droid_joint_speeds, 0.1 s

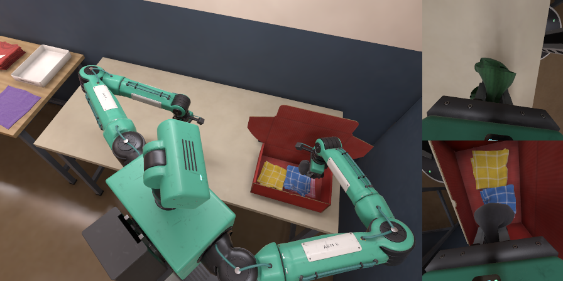R joints 100 36 -112 94 98 -73 -65, 623 -188 991, -1 1 -100, 87 50 0, 21. L joints 93 82 -106 140 81 -81 -16, 353 342 982, -1 -1 -100, -96 -27 1, 22. Torso joints 691. Base. Camera -42 -256 2019, 38 39 -84, 73 -68 1

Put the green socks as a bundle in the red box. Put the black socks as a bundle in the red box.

[-0.19, -0.08, -0.01, -0.19, -0.10, 0.11, -0.07, 0.83, 0.00, 0.00, 0.00, 0.00, 0.00, 0.00, 0.00, 0.81, 0.001, 0.000, 0.000, 0.00]
